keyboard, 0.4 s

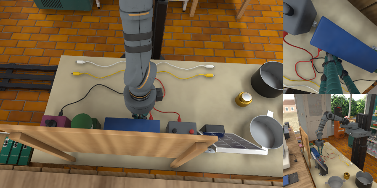R -4 722 254, 0 100 -4, -35 -4 -94, 19. Base. Camera 776, 0 90 44, 100 0 0

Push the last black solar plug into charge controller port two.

> w1 z10
